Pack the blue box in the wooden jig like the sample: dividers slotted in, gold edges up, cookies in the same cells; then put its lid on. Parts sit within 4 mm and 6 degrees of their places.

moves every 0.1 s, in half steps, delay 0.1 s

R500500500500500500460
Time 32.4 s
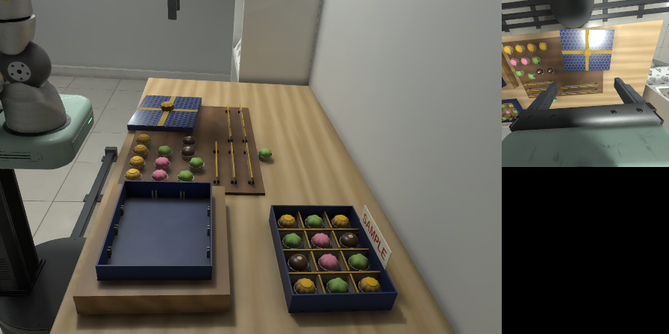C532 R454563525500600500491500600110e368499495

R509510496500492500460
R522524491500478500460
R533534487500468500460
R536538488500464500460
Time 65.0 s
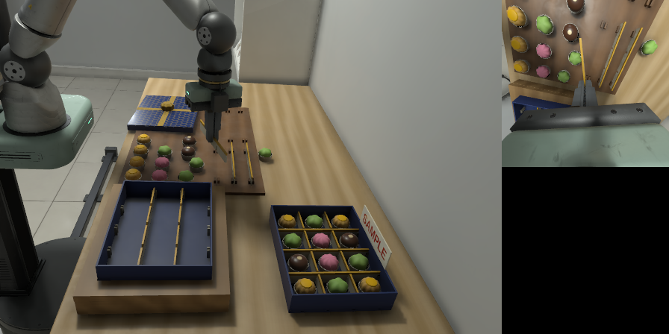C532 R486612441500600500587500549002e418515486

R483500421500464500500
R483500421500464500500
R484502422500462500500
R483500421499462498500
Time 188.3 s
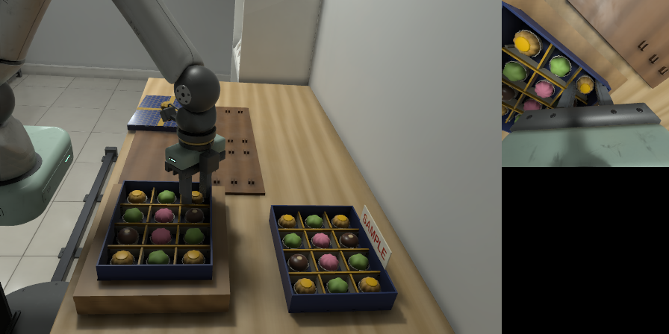C532 R483627408500600501564500577037e420513443

R500484500
R499470498
R495458493
R488454507
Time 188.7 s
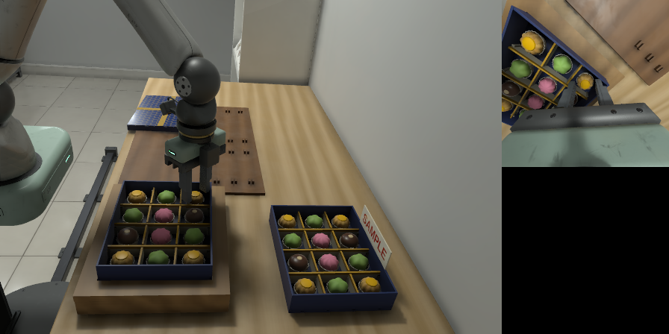C532 R482621407500600501564500577037e416511443

R481464544
R476478579
R472488597500502500500
R471496604500504500500
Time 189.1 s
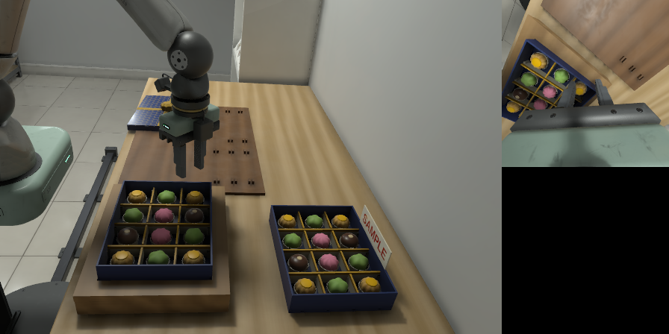C532 R478615419500600500564500576037e408507445

R469500605
R469500605500502500500
R471500604
R471500606501502502500
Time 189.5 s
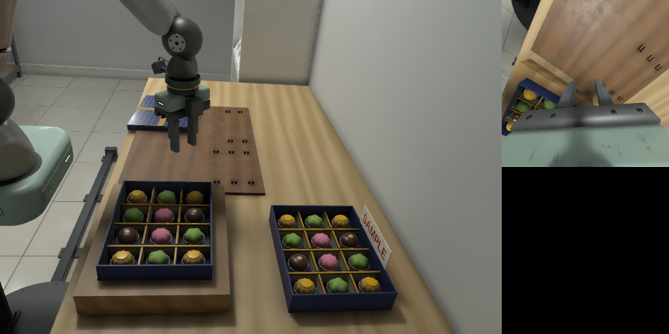C532 R470615446501600500566500575037e397504449

R471500604
R469500605500502500500
R469500605
R469500605502502499500e488502529
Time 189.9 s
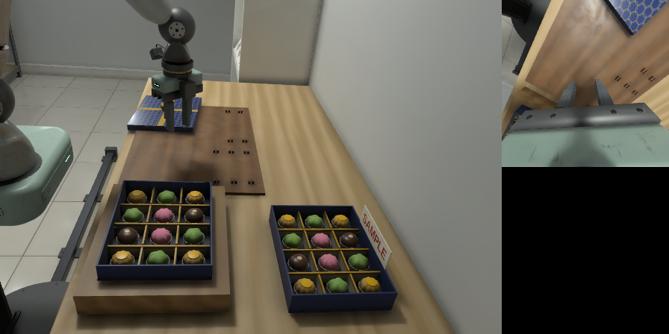C532 R464615469500600500567500574037e392503453

R471500604503502501500
R471500606501502502500
R471500604500504500500
R469500605
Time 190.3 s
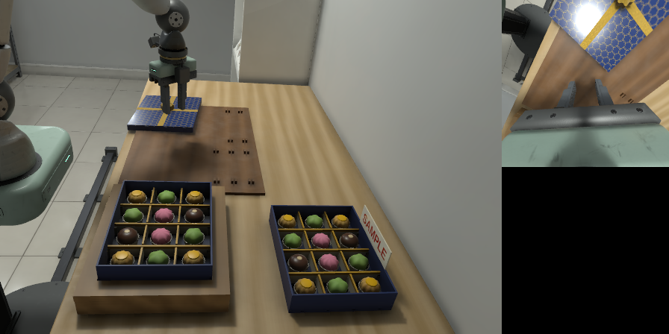C532 R457615493500600500569500572037e391504460

R471500604
R471504604500502500500
R470508603
R474512592502502499500
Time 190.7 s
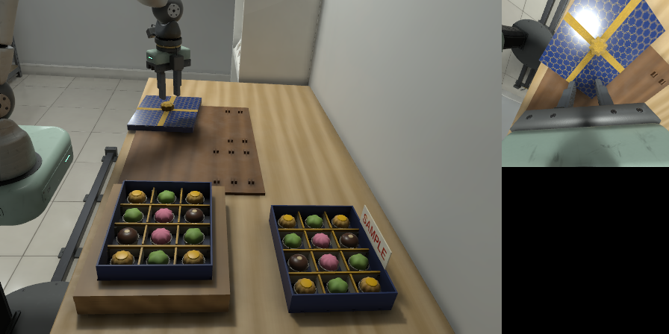C532 R451616516500600499570500571037e391507470

R481520570503502501500
R486524545
R495522519
R499514503
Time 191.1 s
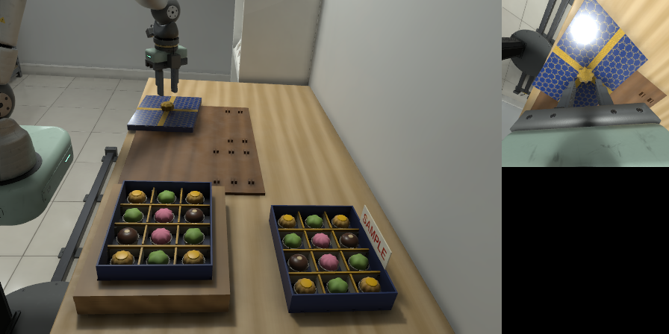C532 R448621527500600500571500571037e392510477

R502508499
R500502500
hold
hold
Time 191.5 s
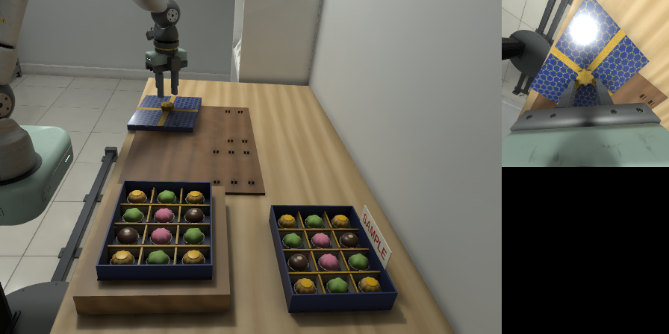C532 R448621527500600501571500571037e392511477

R499510503496500495515
R495522504494500491500
R497534503495500493500
R502538499
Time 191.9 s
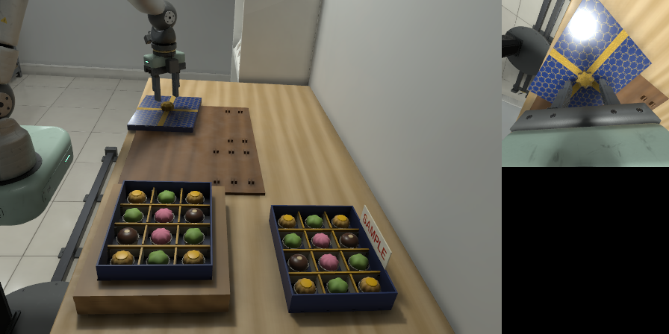C532 R447626527504600498571499571052e392512480

R502532499
R500522500
R500514500
R500510500
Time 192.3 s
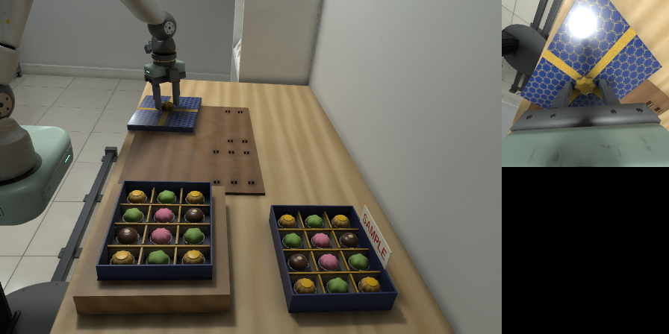C532 R447631527504600497571499571052e393514483

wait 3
R500500500500500500460
R500500500500500500460
R500500500500500500460
hold
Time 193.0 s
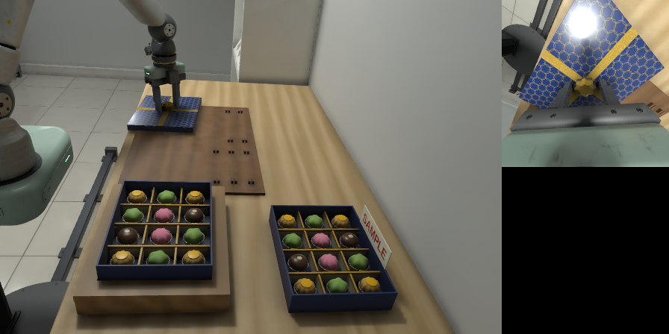C532 R447632527504600497571499571052e394514483

hold
R500500500500500500490
R500494500500500500490
R500482500500500500490
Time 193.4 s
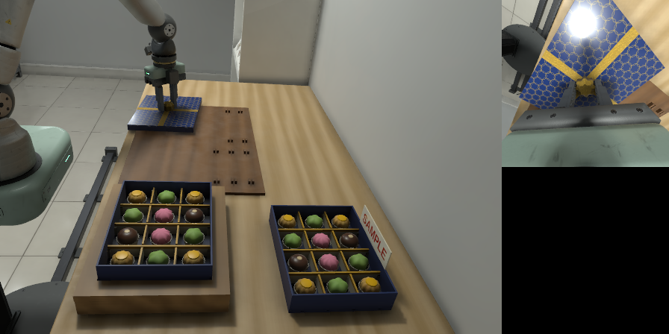C532 R447632527504600497571499571035e393514483

R500466500
R500450500
R503434490
R505422474
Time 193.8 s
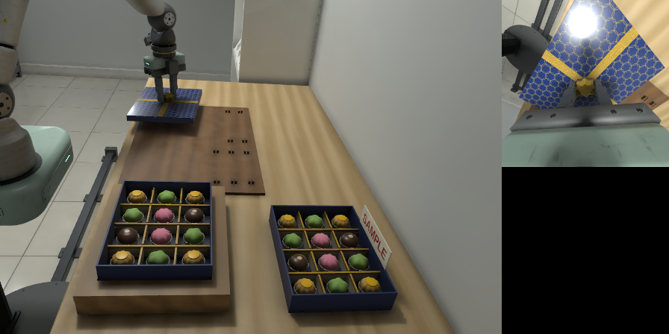C532 R447623527504600497571499571035e392512480

R508430449501498502500
R513452419
R518472400
R518488396501498502500
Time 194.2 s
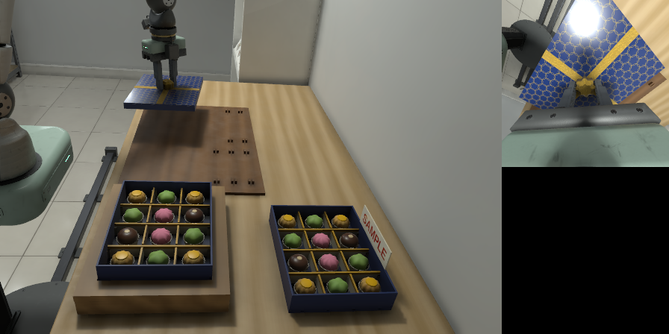C532 R450610513504600498570499571035e388505467

R518498394
R518500394
R518500394500498500500
R520500393
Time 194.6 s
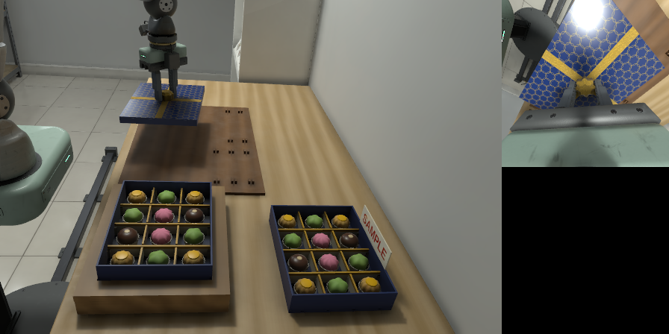C532 R454609486503600499569499573035e385501452

R517500392498498501500
R518500394
R520500393501498502500
R520500393
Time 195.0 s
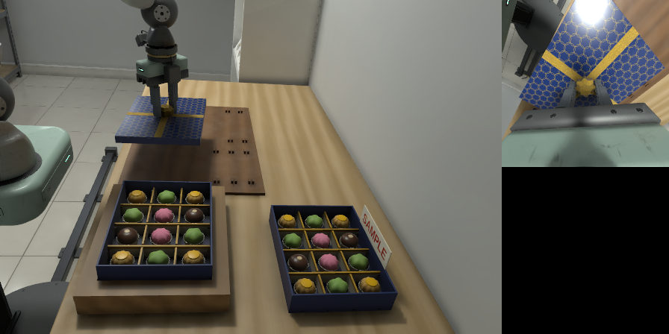C532 R458609463502600499568499574035e384500444

R518498394
R518498394498498501500
R518500394
R520500393
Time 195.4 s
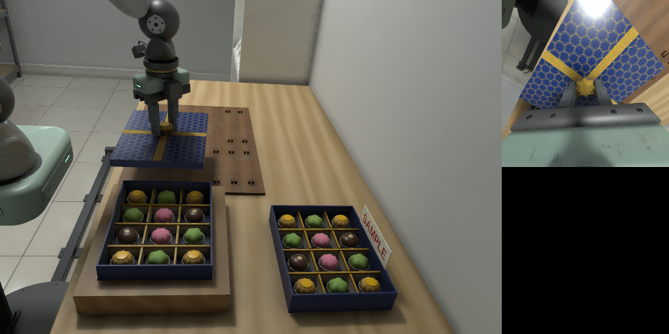C532 R462609442501600500567499575035e385500442

R518500394500498500500e529506508
R518500394
R518500394
R519500391500498500500
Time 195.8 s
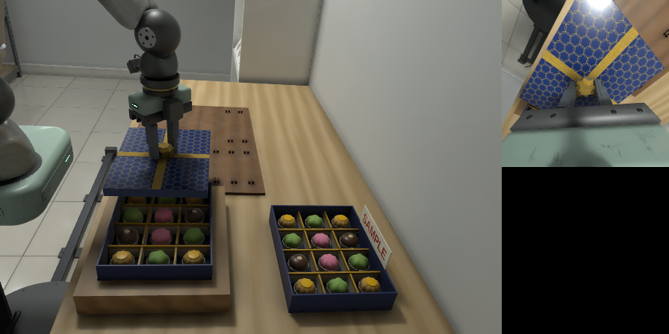C532 R466609415501600500566499575035e394502443

R520502393
R518504396499498503500
R516508405
R513512424
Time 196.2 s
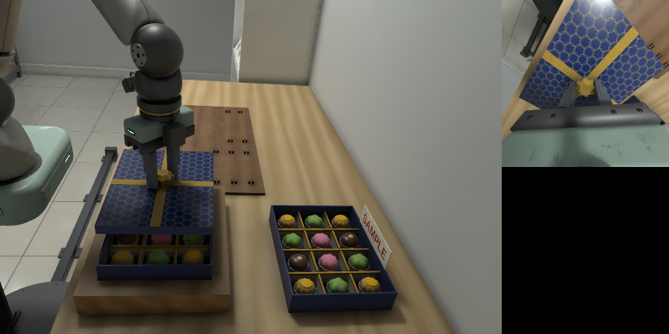C532 R469610395500600500565500576035e404505441

R509516451
R505520481
R501518497
R498510501
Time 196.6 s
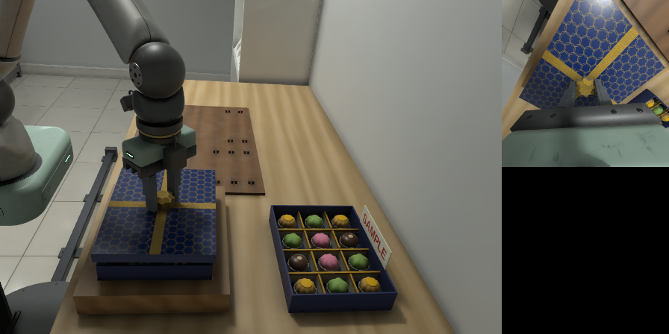C532 R471614386500600500565500576035e413509438

R498506501
hold
hold
hold
R504498505500502500500
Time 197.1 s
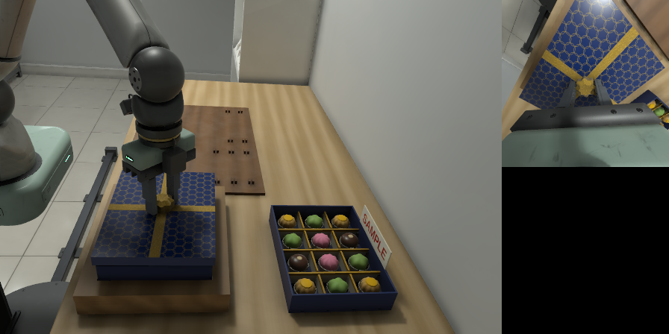C532 R471615386500600500565500576035e413509438

R507498506500504500500
R501500502500500500500
R496500495500496500500
R496500495
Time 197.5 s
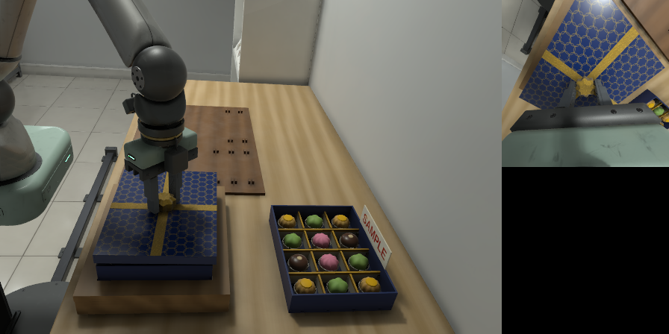C532 R471614386500600500565500576035e413509438

hold
hold
R496500500
R493500499
R497500499
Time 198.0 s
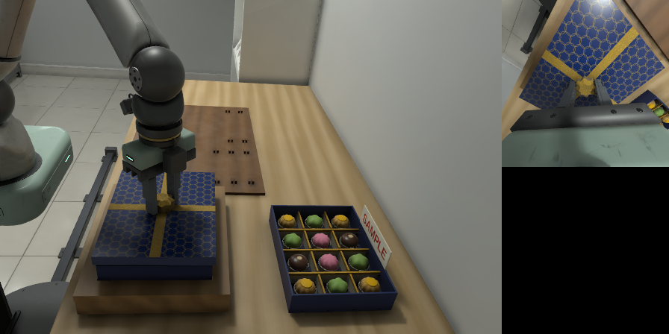C532 R470615386500600500564500576035e413509438

R504500500
hold
hold
hold
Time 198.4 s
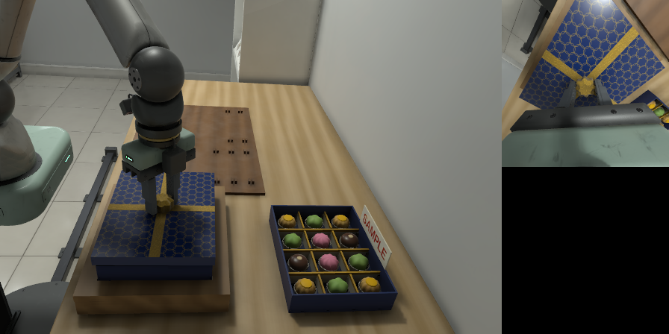C532 R471615386500600500564500576035e413509438

R504500500
R507498501
R503500501
R496500500
hold
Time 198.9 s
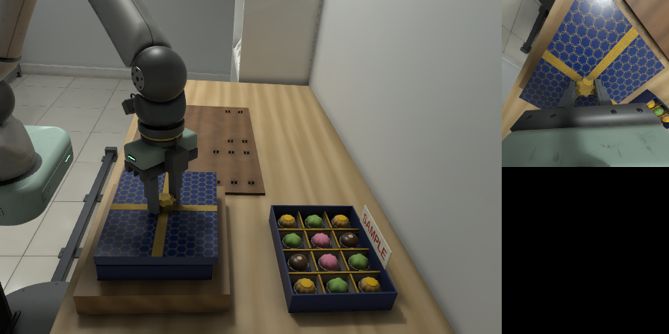C532 R471615386500600500564500576035e414509438

hold
hold
R500502500
R500504500
R500504500
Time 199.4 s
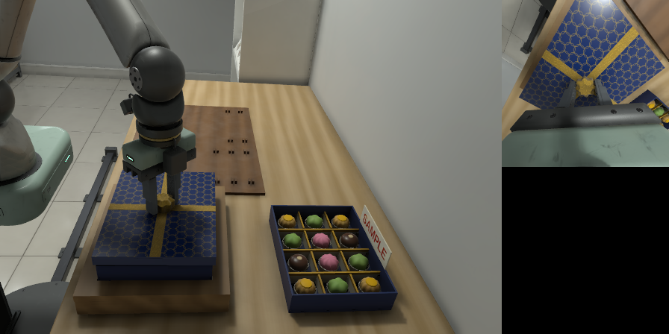C532 R471615386500600500564500576035e414509438

R500504500
R500504500
R500504500
R500508500
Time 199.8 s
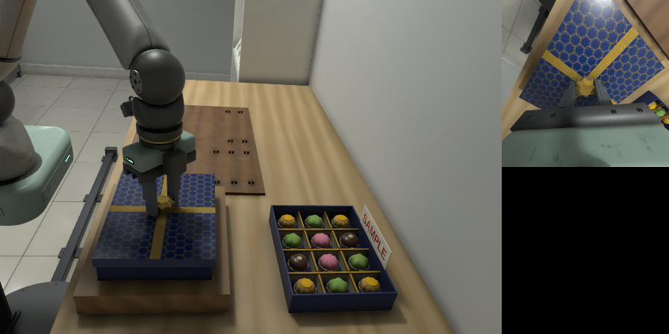C532 R471616386500600500564500576035e414510438

R500512500
R500516500
R500512500
R500510500
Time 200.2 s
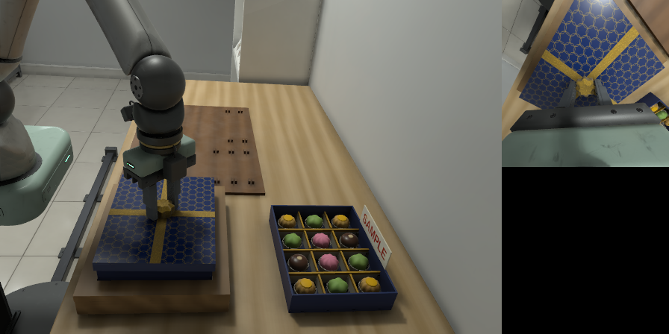C532 R471618386500600500564500577035e416510438

R500508500
hold
hold
hold
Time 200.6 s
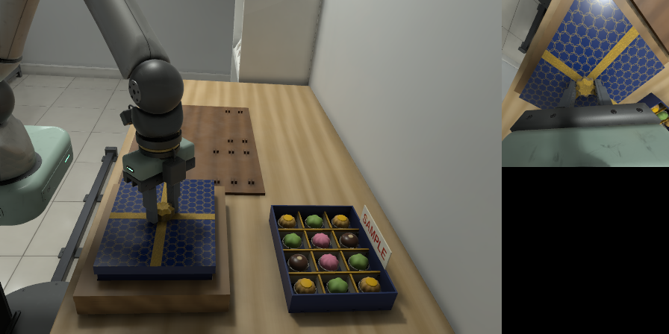C532 R471619386501600500564500577035e416510438

R500504500501500502521
hold
R500502500
hold
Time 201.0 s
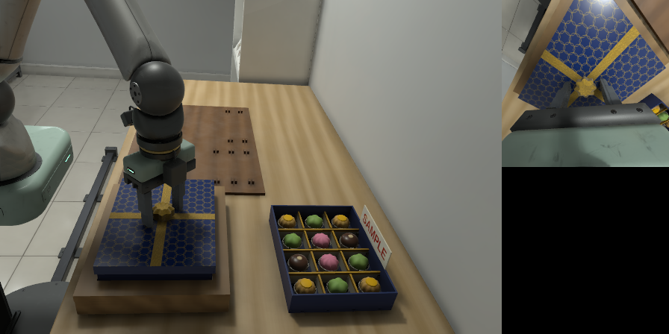C532 R471620386500600500564500577056e416511438

R500492500
R500482500
R500466500
R500448500
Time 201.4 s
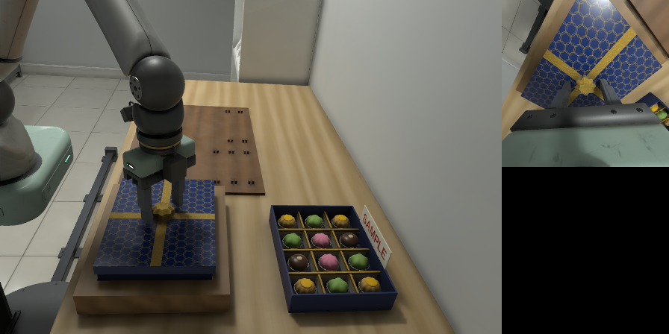C532 R471616386500600500564500577056e414510438

R500432500e466484507
R500420500e464484506
R500424500
R500438500
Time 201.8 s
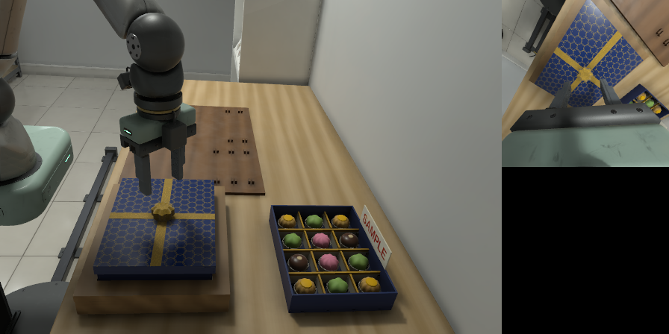C532 R471599386500600500564500577056e406506439

R500454500
R500472500
R500486500
hold
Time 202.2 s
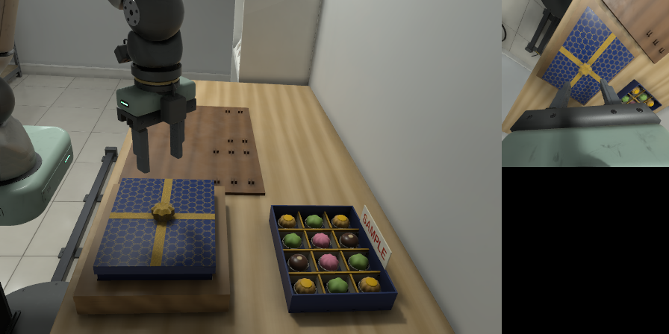C532 R471592386500600500564500577056e403505438

hold
hold
hold
hold
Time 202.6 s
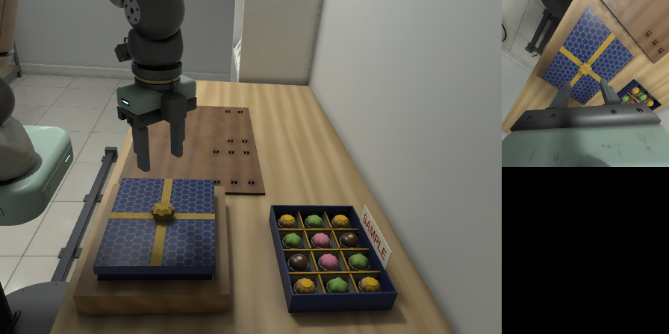C532 R471592386500600500564500577056e403505438

hold
hold
hold
hold
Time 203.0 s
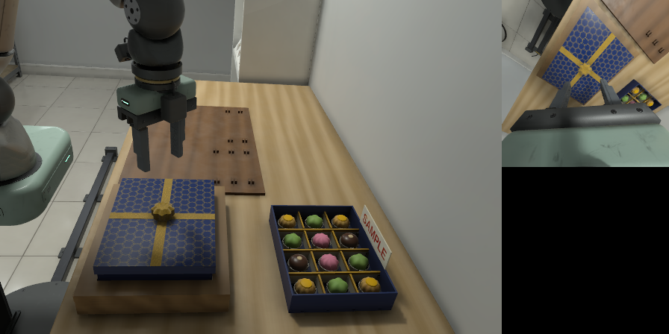C532 R471592386500600500564500577056e403505438

done
